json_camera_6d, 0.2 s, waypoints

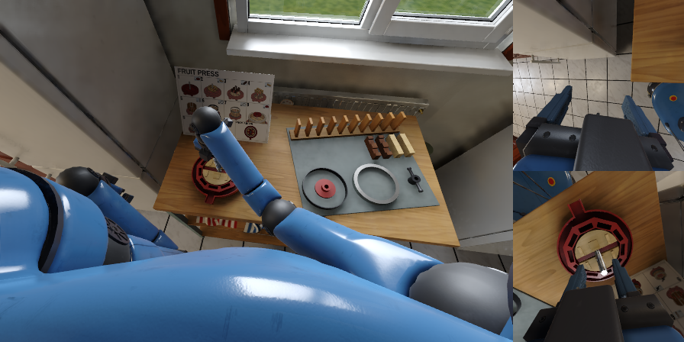R -156 -41 725, -11 40 91, -90 -42 8, 50. L -476 72 663, -30 20 93, 87 46 18, 94. Base. Camera 785, 0 -48 -88
{"right": {"position": [-0.156, -0.041, 0.725], "rotation": [-0.414, 0.814, -0.407, -0.904, -0.421, 0.078], "gripper": 0.050}, "left": {"position": [-0.476, 0.072, 0.663], "rotation": [0.397, -0.863, 0.311, 0.867, 0.464, 0.181], "gripper": 0.094}, "base": [0.000, 0.000, 0.000]}

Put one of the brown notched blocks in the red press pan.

{"right": {"position": [-0.122, -0.056, 0.730], "rotation": [-0.545, 0.744, -0.387, -0.829, -0.548, 0.112], "gripper": 0.050}, "left": {"position": [-0.476, 0.071, 0.664], "rotation": [0.397, -0.863, 0.312, 0.867, 0.464, 0.181], "gripper": 0.094}, "base": [0.000, 0.000, 0.000]}
